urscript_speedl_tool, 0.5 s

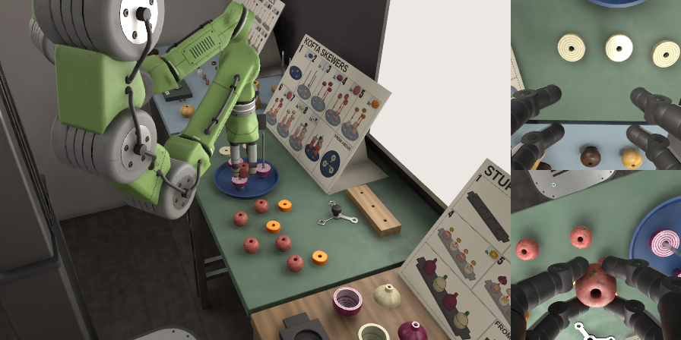R -33 648 884, 1 100 -1, -9 1 100, 10, tips 18 -13 145, 18 13 145, -18 13 145, -18 -13 145. L -65 650 1190, -6 99 16, -94 0 -34, 56, tips 18 36 147, 18 -37 147, -18 -36 146, -18 36 146. Base. Camera 795, 0 59 80, 100 1 0

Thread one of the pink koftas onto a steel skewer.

speedl(in_tool([0.009, 0.179, -0.064, 0.00, 0.01, 0.02]), a=5) # right
rq_move(255) # right
set_thumb([0.000, 0.000, 0.000]) # right
set_index([0.000, 0.000, 0.000]) # right
set_middle([0.000, 0.000, 0.000]) # right
set_ring([0.000, 0.000, 0.000]) # right
speedl(in_tool([-0.106, 0.067, 0.045, 0.00, 0.31, -0.01]), a=5) # left
rq_move(142) # left
set_thumb([0.000, 0.000, 0.000]) # left
set_index([0.000, 0.000, 0.000]) # left
set_middle([0.000, 0.000, 0.000]) # left
set_ring([0.000, 0.000, 0.000]) # left
set_base([0.000, 0.000, 0.000])
